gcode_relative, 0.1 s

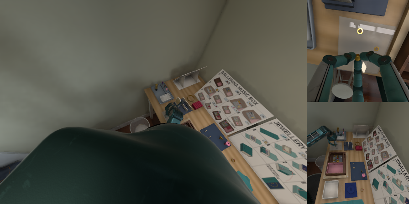R 425 51 834, 12 2 -99, -85 -52 -11, 7, tips 0 -14 152, 11 7 151, -7 4 151. Base. Camera 89 30 1607, 43 22 -88, 45 -89 0

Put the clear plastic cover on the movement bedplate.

G91 G1 X-7.1 Y-11.7 Z15.1 A-0.1 B-3.4 C0.0 S0.0
M100 (thumb) 0.0 2.0 -1.0
M100 (index) -2.0 -2.0 -2.0
M100 (middle) 2.4 -1.2 -2.2
